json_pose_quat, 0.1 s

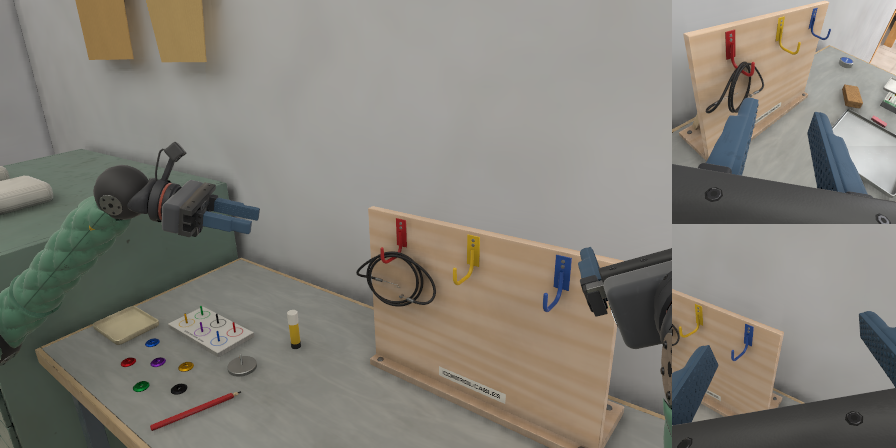R 746 -334 1313, 84 54 -7, 53 -76 39, 110. L 655 239 1217, 68 -68 -26, -72 -69 -7, 40. Camera 282 -494 1508, 56 75 -36, 78 -62 -7
{"right": {"position": [0.746, -0.334, 1.313], "rotation": [0.062, -0.647, -0.343, -0.678], "gripper": 0.110}, "left": {"position": [0.655, 0.239, 1.217], "rotation": [0.214, 0.721, -0.328, 0.571], "gripper": 0.040}}

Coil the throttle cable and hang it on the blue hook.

{"right": {"position": [0.747, -0.334, 1.313]}, "left": {"position": [0.689, 0.214, 1.209], "rotation": [0.150, 0.759, -0.312, 0.551]}}
